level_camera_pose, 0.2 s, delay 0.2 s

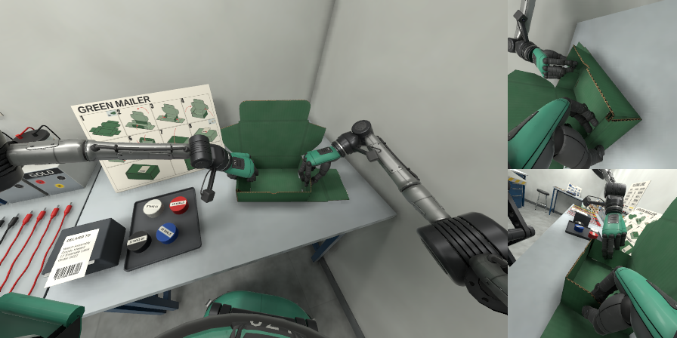R 179 467 356, -21 94 -26, -98 -21 3, 0, tips 18 39 123, 22 51 126, 5 48 122, -10 40 60, -17 33 74. L -50 460 374, -12 90 43, -99 -10 -6, 29, tips 15 -26 124, 24 -72 125, 6 -69 125, -10 -41 62, -21 -40 57. Base. Head 8 42. Camera 511, -1 74 67, 100 1 0
R545617339479594474402479503000t500500500i500500500m500500500r500500500l500500500 L488615344488590543401490494029t500500500i500500500m500500500r500500500l500500500 B500500500 E500500

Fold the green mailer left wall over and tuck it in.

R545620339479593469402480505000t502533482i496480490m500487492l499500495 L487617345477586546403480489009t501493499i500504499m500504499r500500499
